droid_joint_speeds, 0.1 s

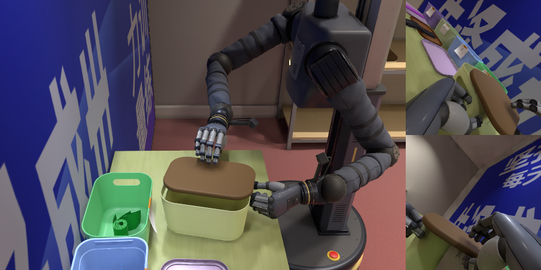R joints 63 -9 -93 81 -54 -16 118, 401 374 123, 18 82 -54, 12 52 84, 34, tips 15 22 124, 22 71 125, 4 71 125, -12 71 122, -28 73 110. L joints -39 -1 55 129 96 -37 23, 318 441 85, 87 -49 -10, -49 -87 0, 3, tips 15 -32 124, 16 -57 126, 6 -43 71, -10 -40 63, -21 -39 57. Torso joints 549. Camera 454 1259 814, -2 -83 -56, -100 2 1

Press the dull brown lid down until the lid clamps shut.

[0.42, 0.06, -0.28, 0.20, 0.62, -0.21, -0.13, 0.57, 0.000, -0.015, 0.000, 0.000, 0.000, 0.000, 0.000, 0.000, 0.000, 0.000, 0.000, 0.000, 0.000, 0.000, 0.000, 0.00, 0.00, 0.00, 0.00, 0.00, 0.00, 0.00, 1.00, 0.000, 0.000, 0.000, 0.000, 0.000, 0.000, 0.000, 0.000, 0.000, 0.000, 0.000, 0.000, 0.000, 0.000, 0.000, 0.001]
